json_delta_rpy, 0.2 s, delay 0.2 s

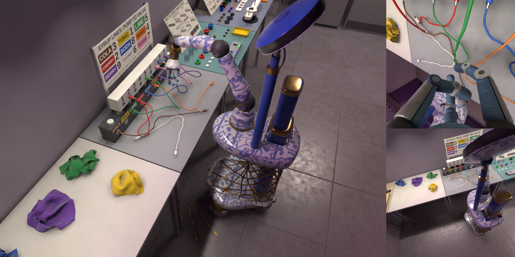R 542 -5 1050, -2 49 -87, -33 -82 -46, 26, tips 0 28 102, 15 9 146, -15 9 147. Base. Camera -143 1226 2169, 27 -62 -74, -92 -39 -1

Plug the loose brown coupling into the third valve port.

{"arm": {"position": {"x": -24.1, "y": 0.2, "z": -16.4}, "rotation": {"roll": 1.2, "pitch": -1.4, "yaw": 18.5}}}
